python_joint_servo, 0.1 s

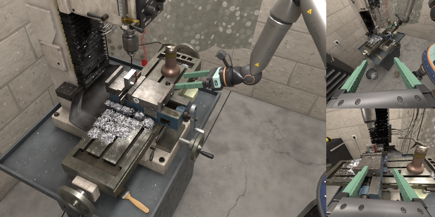R joints -5 125 -66 123 -36 -57 4, 320 -627 1064, 75 -55 -37, -64 -74 -22, 74. L joints 72 34 -31 115 -79 83 -18, 389 28 1302, 13 -83 -55, -98 -2 -21, 80. Torso joints 443. Camera 631 92 1755, -22 -65 -73, -95 31 1
right.servo_j([-0.096, 2.186, -1.154, 2.145, -0.626, -0.995, 0.062])
right.gripper.move(0.074)
left.servo_j([1.256, 0.594, -0.548, 1.999, -1.382, 1.447, -0.321])
left.gripper.move(0.080)
torso.move(0.443)

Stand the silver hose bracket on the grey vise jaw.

right.servo_j([-0.184, 2.185, -0.914, 2.048, -0.384, -0.901, -0.136])
left.servo_j([1.255, 0.594, -0.548, 1.998, -1.382, 1.447, -0.323])
